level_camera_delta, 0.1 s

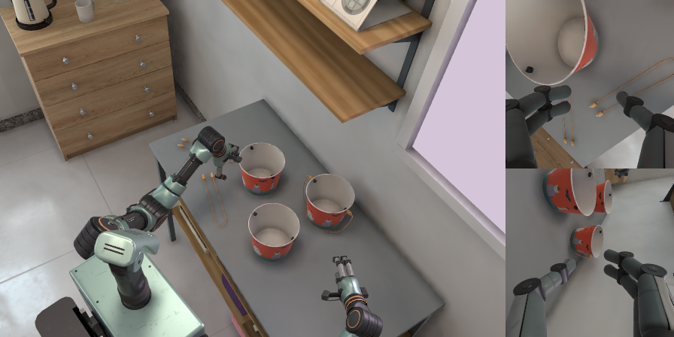R 310 1299 684, -10 44 89, -7 -90 43, 38, tips 0 -28 146, 12 27 147, -12 27 147. L -33 1406 1159, 25 93 27, -41 36 -84, 59, tips 0 45 144, 12 -30 132, -12 -32 133. Base. Camera 1576, 3 77 63, 100 -4 0

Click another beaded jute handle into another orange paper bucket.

R478492481504481467501t500500500i500500500m500500500 L461531530512509520483t500490489i500510499m500510498 B500500500
